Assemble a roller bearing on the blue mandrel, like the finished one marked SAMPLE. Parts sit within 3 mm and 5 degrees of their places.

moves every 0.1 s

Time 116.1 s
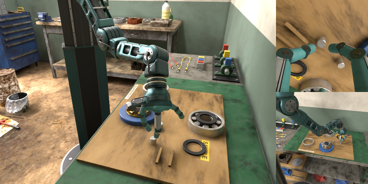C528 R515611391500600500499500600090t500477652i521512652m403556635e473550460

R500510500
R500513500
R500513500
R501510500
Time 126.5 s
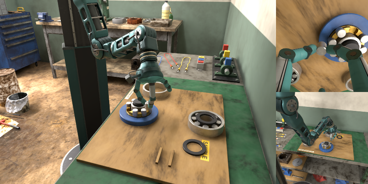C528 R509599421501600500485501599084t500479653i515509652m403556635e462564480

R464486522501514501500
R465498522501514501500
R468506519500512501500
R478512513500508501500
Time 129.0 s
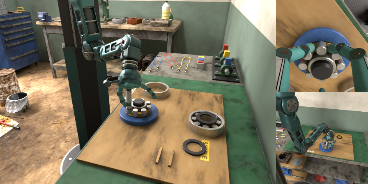C528 R493611431500600500506500600093t500472653i520512651m403556635e448570493

Rt500503500i501501501
Rt500506500i499500501
Rt500505500
hold
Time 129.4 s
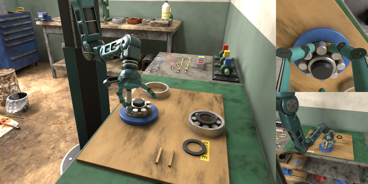C528 R493611431500600500506500600091t500475653i521512652m403556635e448570493

hold
hold
R500491500t500486500i515509500m529483517
R500481501t500477500i520512500m553469519
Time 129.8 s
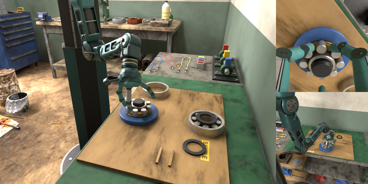C528 R493608431501600500506500600090t500469653i527516653m416549645e448570493

R504473508t500474500i523513500m544474515
R509472517500499501500t500477500i520511500m523487503
R515479528500497501500t500481500i518510500m500500499
R520488537501496500500t500482500i517510500m490506499
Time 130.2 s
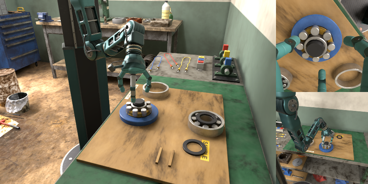C528 R498598440500600499503501600104t500440653i552530653m447530653e451570493

R524495544501496500500t500481499i516509499m486508499
R526500548501495500500t500482499i516509499m484509499
R526505548501494500500t500485499i514508499m486508499
R525510547501494500500
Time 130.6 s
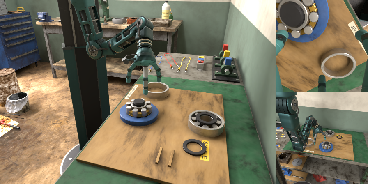C528 R509599460500600499496501600147t500418652i571541652m429541652e453570498

R525515546500494500500t500498501m496502500
R525519546500494500500t500498500
R523519542501495499500t500499500
R520517536501496499500
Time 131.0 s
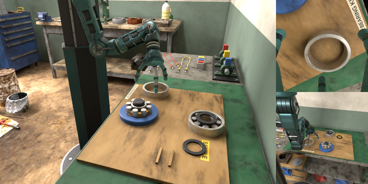C528 R519607479500600499488501599148t500415652i573542652m427542652e455570502

R514513527501497500500
R509509517501498500500
R504505508
hold
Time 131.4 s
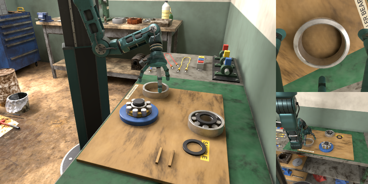C528 R523610486500600500485500599148t500415652i573542652m427542652e457570504

hold
hold
hold
R500506500
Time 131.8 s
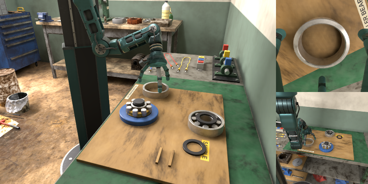C528 R523610486500600500485500599148t500415652i573542652m427542652e457570504

R500513500
R499517499
R499518500
R500515500
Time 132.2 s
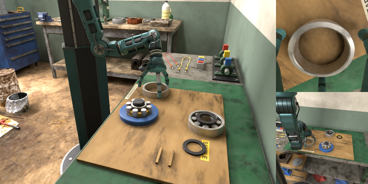C528 R523618486500600500485500599148t500415652i573542652m427542652e455570504

R501510500
R500505500
hold
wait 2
Rt500506500i495497500m505497500
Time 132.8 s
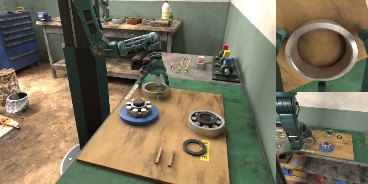C528 R523620486500600500485500599148t500415652i573542652m427542652e455570504

hold
Rt500505500i495497500
Rt500503500i495497500m504498500
Rt500503500i495497500m504498500
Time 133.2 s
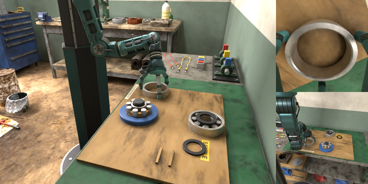C528 R523620486500600500485500599137t500423653i565538652m433538653e455570504

Rt500503500i495497500m504498500
Rt500503500i495497500m504498500
Rt500503500i495497500m504498500
Rt500503500i499500500m499500500
Rt500504500
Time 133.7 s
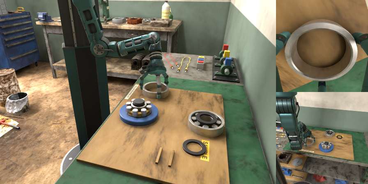C528 R523620485500600500485500599129t500427652i562536652m436537652e455570504

Rt500508502i487492502m513493502
Rt500518502i472484500m527484501
Rt500527501i461478497m538478498
R500500500500499500500m536479499
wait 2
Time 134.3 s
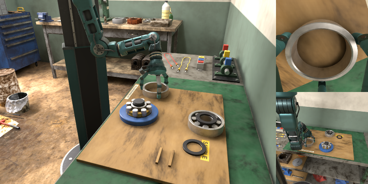C528 R523620486500600500485500599125t500429653i560535652m438536653e455570504

R499493498
R498485494
R495476485
R490468477
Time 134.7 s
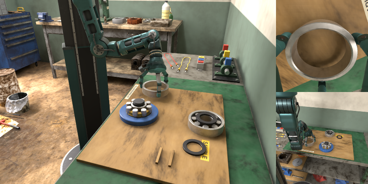C528 R522615482500600500484500599125t500429653i560535652m438536653e454570503

R486466469
R484468463
R483471460
R483474460
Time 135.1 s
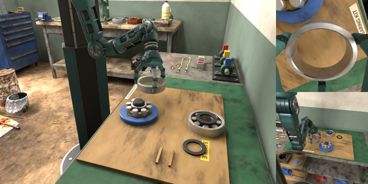C528 R515603467500600501484499599125t500429653i560535652m438536653e453570500

R484480463
R485487466
R485494463
R483500460
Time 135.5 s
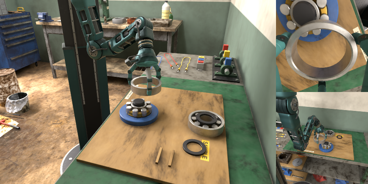C528 R508598451500600501484499599125t500429653i560535652m438536653e453570496

R483503462499499500500
R486502467
R490501476
R493500485499499500500i463478497m536480499
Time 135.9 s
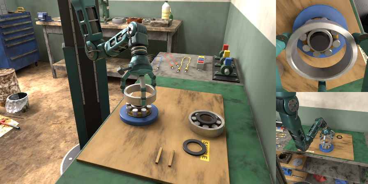C528 R502600437500600500483500599125t500429653i560535652m438536653e452570492

R496498494i463478497m536480499
R499497499i463478497m536481499
Ri463478497m536481499
Ri463478497m537481499
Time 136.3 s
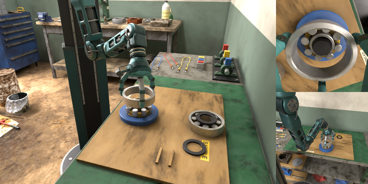C528 R501601435500600500482500598125t500429653i560535652m438536653e452570491

Ri463478497m537481499
Ri463478497m537481499
R499496501i463478497m537481499
Ri463478497m537481499
R499496501i463478497m537481499
Ri463478497m537481499
Ri463478497m537481499
Ri463478497m537481499
R500498501i463478497m537481499
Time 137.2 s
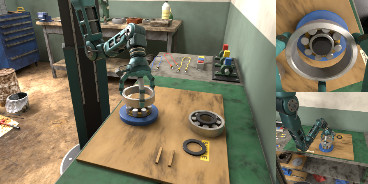C528 R501601435500600500483500598125t500429653i560535652m438536653e452570492

R500502501i463478497m537481499
R499506501i463478497m537481499
R499509501t501526501i464478497m537481499
R499512500t501526501i464478497m537481499
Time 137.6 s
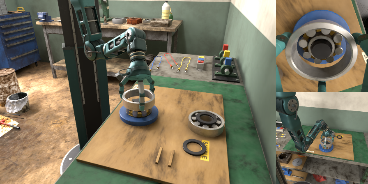C528 R501605435499600500483500598125t500429653i560535652m438536653e451570492

R500513500t501526501i464477497m537481499
R500513500i464477497m537481498
R499512501i464477497m537481498
R499509501i464477497m537482498
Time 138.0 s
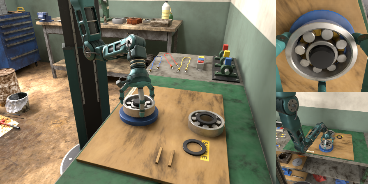C528 R501612435499600500482500598125t500429653i560535652m438536653e449570494

R499505501t501526501i464477497m537482499
R500501500t501526501i464477497m537482499
Rt501526501i464477497m537482499
Rt501526501i464477497m537482499
Ri464477497m537482498
Ri464477497m537482498
R500499501t500513501i481488501m519491501
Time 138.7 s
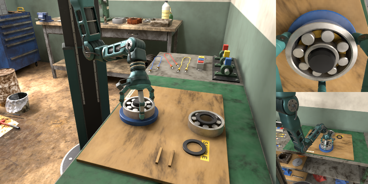C528 R501614435500600500483500598125t500429653i560535652m438536653e449570494

Rt500501500i500500501m500500501
R499499501t500499500i501500500m499500500
Rt500499500i501501500m499501500
Rt500498500i501501500m499501500
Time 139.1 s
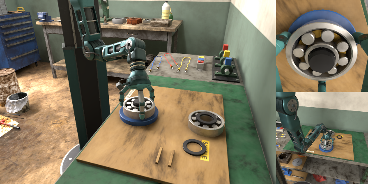C528 R501614435500600499483500598130t500426653i563536652m436537653e449570494

Rt500498500i502501500m498501500
Rt500492500i508505500m493504500
Ri510506500m492505500
Rt500494500
Rt500496500
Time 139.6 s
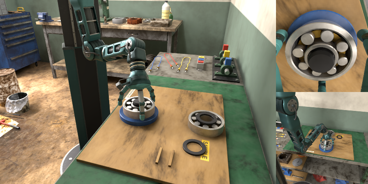C528 R501614435500600500482500598148t500417653i573542652m427542652e449570494

hold
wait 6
R501500499
hold
hold
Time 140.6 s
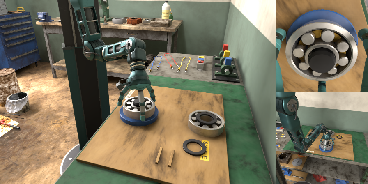C528 R501614435500600500483500598148t500415653i573542652m427542653e449570494

hold
R500492500t500506500i495497500m505497500
R500483500t500512500i490494500m510494500
R500474500t500511500i490494500m510494500
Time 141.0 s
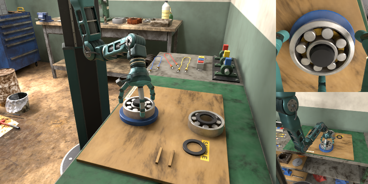C528 R501609435500600499483500598135t500424653i566538653m434538653e450570493

R501468499t500509500i490494500m509495500
R508468491501498500500t500506500i490494500m509495500
R516471482501496500500t500505500i490494500m509495500
R524473474500494500500t500505500i490494500m509495500
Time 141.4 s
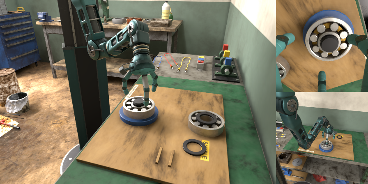C528 R506596430500600500479500598112t500432653i554531653m445532653e456568487

R529474469500493500500t500507500i490494500m509495500
R531474466500492500500t500508500i490494500m509495500
R532476465500492500500t500508500i490494500m510494500
R532477465500492500500t500508500i490494500m510494500
